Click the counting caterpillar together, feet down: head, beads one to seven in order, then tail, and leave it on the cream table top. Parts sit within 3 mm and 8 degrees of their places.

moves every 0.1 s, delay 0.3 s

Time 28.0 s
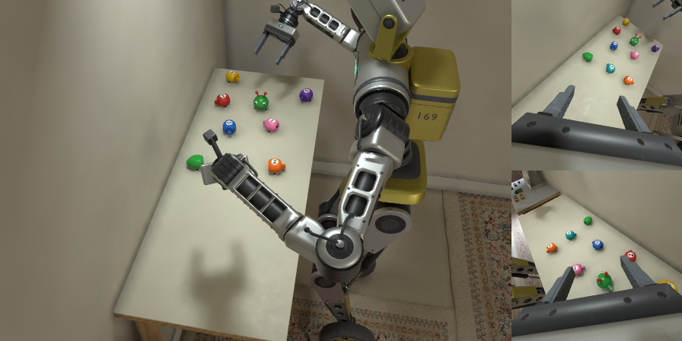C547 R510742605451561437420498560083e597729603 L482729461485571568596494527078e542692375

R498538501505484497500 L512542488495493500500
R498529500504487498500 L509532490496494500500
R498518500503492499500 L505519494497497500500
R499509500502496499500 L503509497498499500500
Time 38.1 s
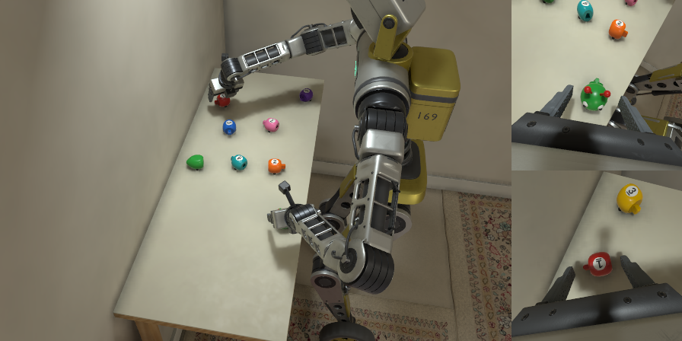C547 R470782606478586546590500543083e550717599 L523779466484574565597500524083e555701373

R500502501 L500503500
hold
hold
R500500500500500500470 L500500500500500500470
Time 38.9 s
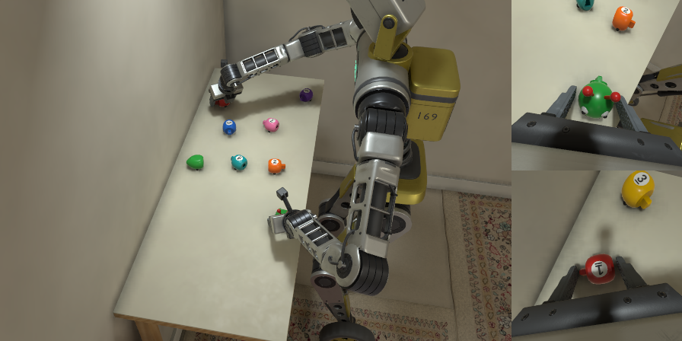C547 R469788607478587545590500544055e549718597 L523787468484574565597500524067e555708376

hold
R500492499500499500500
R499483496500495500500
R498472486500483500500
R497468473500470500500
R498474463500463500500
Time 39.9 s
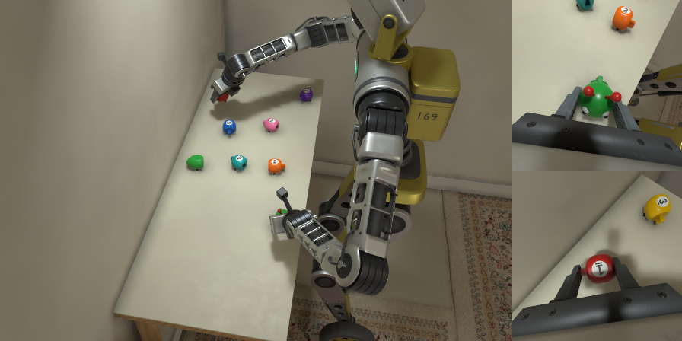C547 R469775596462586533566500575055e555713606 L523787468484574565597500524055e555708376

R501497446500459500500
R502498445500458500500
R503499444500458500500e484494494
R504501445500459500500
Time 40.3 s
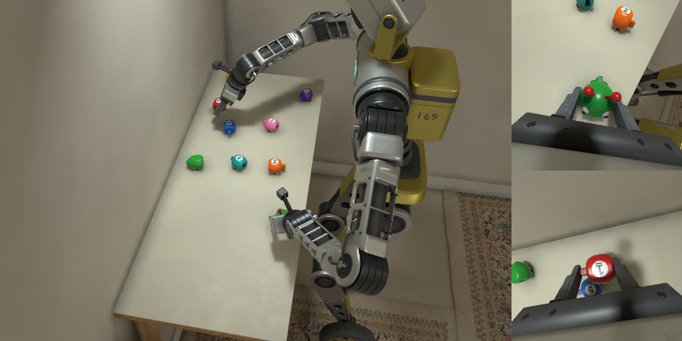C547 R469772574450587504509500600055e557711609 L523787468484574565597500524055e555708376

R505501446500459500500
R506502447500458500500
R506503448500458500500
R506505449500458500500
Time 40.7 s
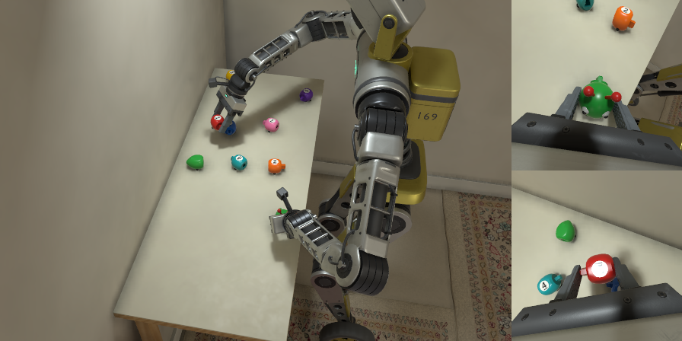C547 R470771550457586475450500586055e551709606 L523787468484574565597500524055e555708376

R507506450500458500500
R507509454500459500500
R507513458500459501500
R507518465500462501500
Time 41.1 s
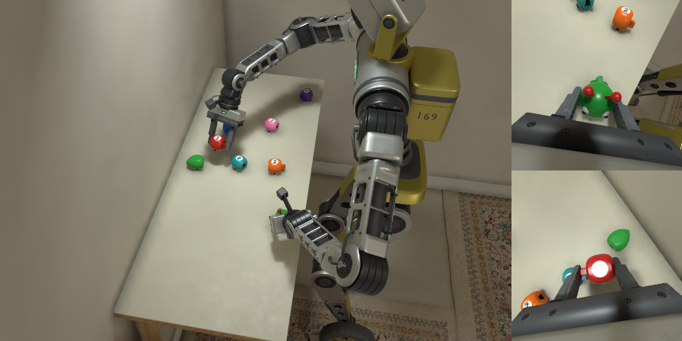C547 R473773527480587454409500540055e540710596 L523787468484574565597500524055e555708376

R506522472500467501500
R503524483500478501500
R501523492500488500500
R500516499501495500500
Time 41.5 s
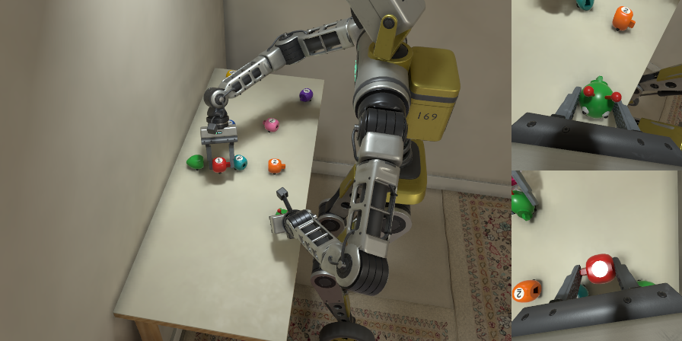C547 R476778509510586451402500481055e528712575 L523787468484574565597500524055e555708376

R500508500
hold
hold
hold
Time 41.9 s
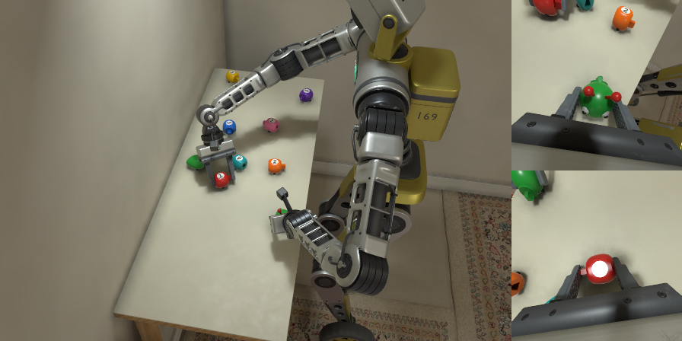C547 R477787504521586454408500460055e526714560 L523787469484574565597500524055e555708376

R500499501500500500516
hold
R500499501
R500498501
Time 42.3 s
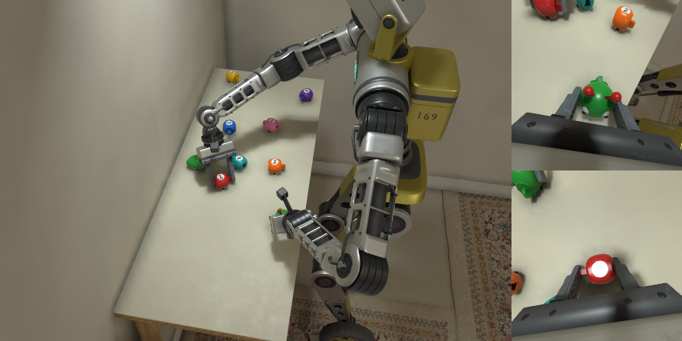C547 R477788504520587454408500460055e526714560 L523787468484574565597500524055e555708376

R499495501
R498490502500502500507
R497480504500512500500
R497472505500523500500
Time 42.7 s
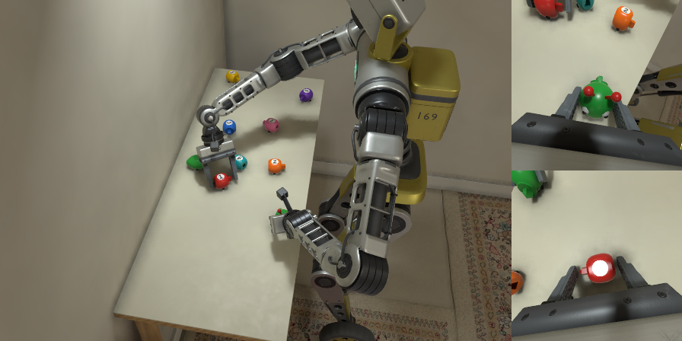C547 R477787504520587454409500460071e526714561 L523787468484574565597500524055e555708376

R498477503500532500500
R500488499499537500500
R501497497499539500500
R502500497500539500500
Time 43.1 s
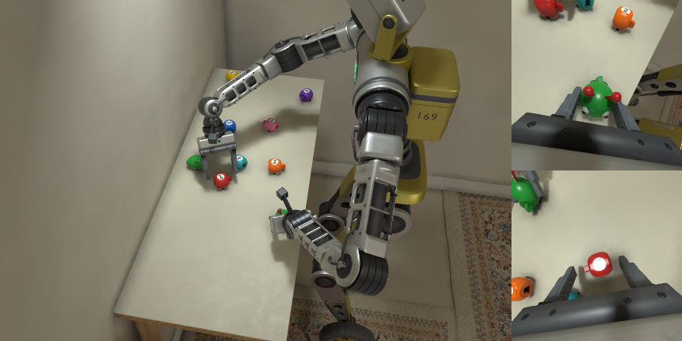C547 R476779506512587452403500476078e527712571 L523787469484574565597500524055e555708376

R503501497500539500500e512509510
R503501498499539499500
R502498500499539499500
R501495502500538500500
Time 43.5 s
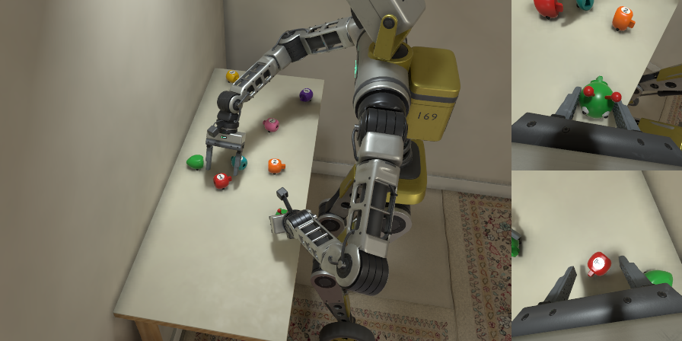C547 R476777505484587453405499532078e532712583 L523787469484574565597500524055e555708376

R500493502500532501500
R500494502500524500500
R500496501500515500500
R501498501500507500500
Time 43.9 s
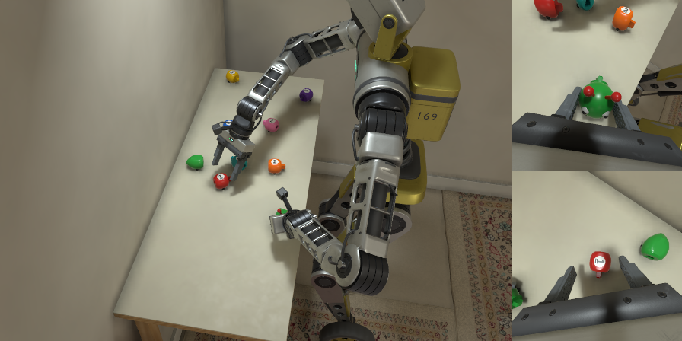C547 R477776505461587469438500578078e537719583 L523787468484574565597500524055e555708376

R500499500500503500500
hold
hold
hold
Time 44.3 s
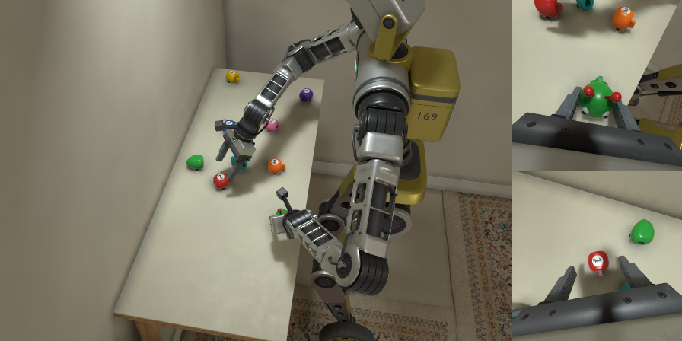C547 R478774506454586479459500591078e538722580 L523787468484574565597500524055e555708376

R499506500
R497512499
R495520498
R493526497
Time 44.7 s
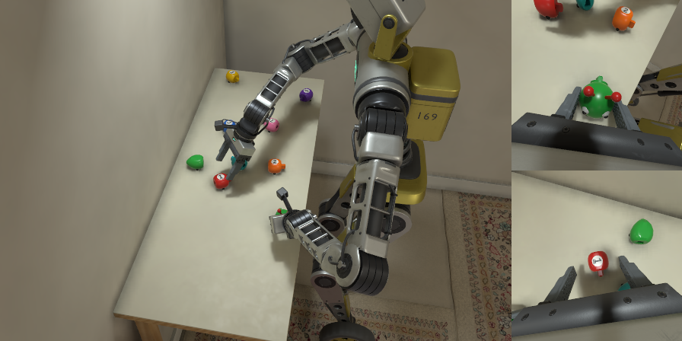C547 R477774506454587480460500592078e538722580 L523787468484574565597500524055e555708376

R493525497
R494520498500500500488
R497512499
R499506500
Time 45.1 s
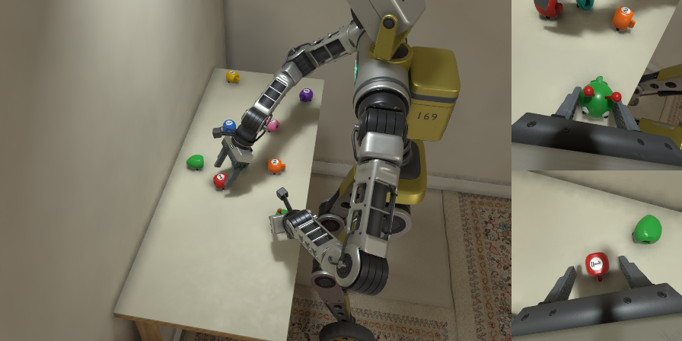C547 R475782505454587480460500592078e538724577 L523787468484574565597500524055e555708376

R499502500
hold
hold
R500500500500500500467
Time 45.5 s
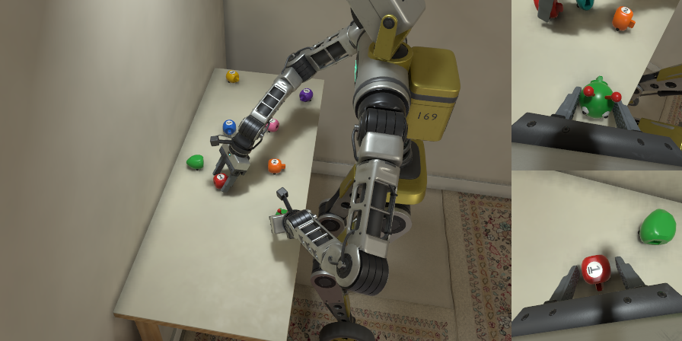C547 R474788504454587480460500592066e539726574 L523787469484574565597500524055e555708376

hold
hold
hold
hold
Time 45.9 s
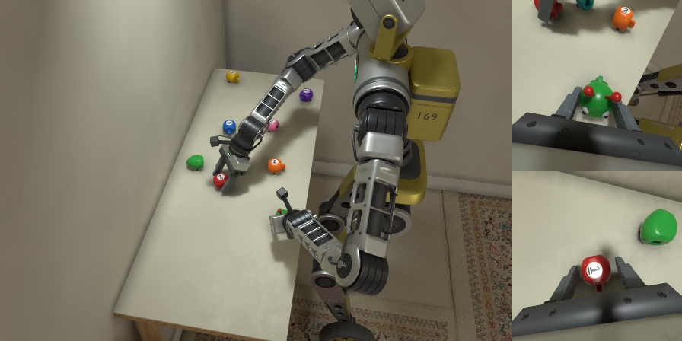C547 R473788504454587480460500592051e539726574 L523787468484574565597500524055e555708376

hold
R504496498500495500500
R510493495500488500500
R523493489500476500500
R536496484500465500500
R545498482500460500500
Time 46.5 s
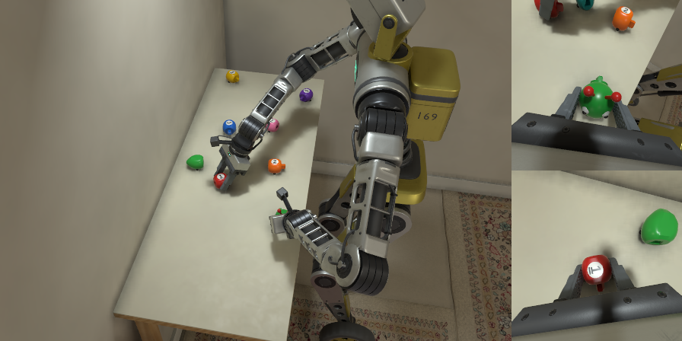C547 R474788504455587479457500590047e539725574 L522787468484574565597500524055e555708376

R549500481500458500500e494484513
R551501480500458499500
R551501480500458499500
R547502481500461499500
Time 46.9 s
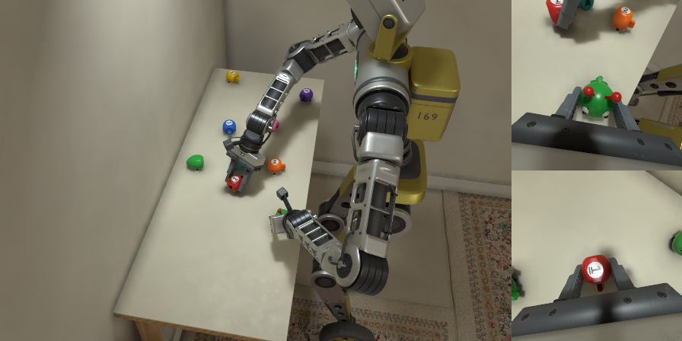C547 R488785498469587461421499562047e538721582 L523787469484574565597500524055e555708376

R540503482500466500500
R528504483500474500500
R519504484500482500500
R510503489500490500500
